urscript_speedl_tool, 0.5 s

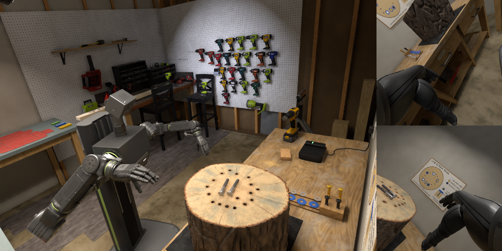R -200 466 643, 61 77 -21, 72 -64 -26, 81, tips 13 -10 103, 18 89 104, 3 90 105, -11 90 102, -24 88 86. L -6 804 1420, 0 100 0, -46 0 89, 81, tips 13 10 103, 18 -89 104, 3 -90 105, -11 -90 102, -24 -88 86. Base. Camera 1566, -5 38 92, 99 12 0

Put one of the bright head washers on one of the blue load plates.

speedl(in_tool([-0.003, -0.001, 0.000, 0.00, 0.00, 0.00]), a=5) # right
rq_move(0) # right
set_thumb([0.000, 0.000, 0.000]) # right
set_index([0.000, 0.000, 0.000]) # right
set_middle([0.000, 0.000, 0.000]) # right
set_ring([0.000, 0.000, 0.000]) # right
set_little([0.000, 0.000, 0.000]) # right
speedl(in_tool([0.001, -0.001, -0.001, 0.00, 0.00, 0.00]), a=5) # left
rq_move(0) # left
set_thumb([0.000, 0.000, 0.000]) # left
set_index([0.000, 0.000, 0.000]) # left
set_middle([0.000, 0.000, 0.000]) # left
set_ring([0.000, 0.000, 0.000]) # left
set_little([0.000, 0.000, 0.000]) # left
set_base([0.002, 0.021, -0.063])
